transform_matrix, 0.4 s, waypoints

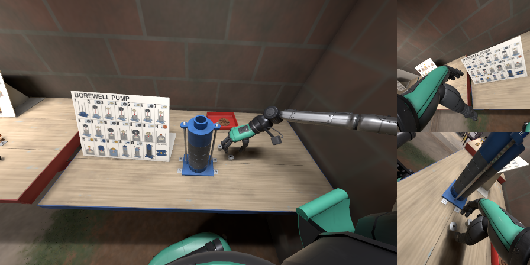R 409 -321 821, -1 1 -100, 35 94 1, 49, tips 15 15 125, 24 79 125, 6 79 125, -10 40 66, -21 39 59. L 426 247 1210, 0 0 -100, -100 0 0, 96, tips 15 12 123, 21 -106 124, 4 -106 125, -13 -107 122, -28 -104 102. Base. Head -20 40. Camera 129 -29 1308, 64 -26 -72, -34 -94 4
right matrix: -0.936 0.352 -0.010 0.409 0.352 0.936 0.013 -0.321 0.014 0.008 -1.000 0.821; gripper: 0.049; thumb: 0.015 0.015 0.125; index: 0.024 0.079 0.125; middle: 0.006 0.079 0.125; ring: -0.010 0.040 0.066; little: -0.021 0.039 0.059
left matrix: 0.001 -1.000 0.003 0.426 -1.000 -0.001 0.003 0.247 -0.003 -0.003 -1.000 1.210; gripper: 0.096; thumb: 0.015 0.012 0.123; index: 0.021 -0.106 0.124; middle: 0.004 -0.106 0.125; ring: -0.013 -0.107 0.122; little: -0.028 -0.104 0.102
base: 0.000 0.000 0.000
head: -0.349 0.699

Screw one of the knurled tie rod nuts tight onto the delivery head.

right matrix: -0.936 0.353 -0.009 0.408 0.353 0.936 0.010 -0.320 0.012 0.006 -1.000 0.780; gripper: 0.042; thumb: 0.015 0.021 0.124; index: 0.024 0.075 0.125; middle: 0.007 0.075 0.125; ring: -0.010 0.041 0.065
left matrix: 0.000 -1.000 0.000 0.425 -1.000 0.000 0.000 0.247 0.000 0.000 -1.000 1.211
base: -0.001 0.000 0.000
head: -0.345 0.696
